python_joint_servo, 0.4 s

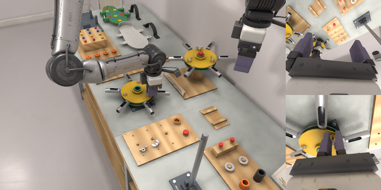R joints 21 38 -74 117 30 -87 17, 271 -143 72, 0 -2 -100, 83 -55 2, 13. L joints 73 -10 -65 57 60 -103 80, 579 -120 375, 0 0 -100, 36 -93 0, 94. Torso joints 506. Base. Camera 754 -727 756, -49 54 -68, 74 68 0
right.servo_j([0.374, 0.668, -1.296, 2.043, 0.525, -1.519, 0.292])
right.gripper.move(0.013)
left.servo_j([1.278, -0.170, -1.135, 0.993, 1.054, -1.790, 1.402])
left.gripper.move(0.094)
torso.move(0.506)
base.move(0.000, 0.000, 0.000)

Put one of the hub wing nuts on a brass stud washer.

right.servo_j([0.376, 0.668, -1.295, 2.052, 0.527, -1.527, 0.295])
right.gripper.move(0.000)
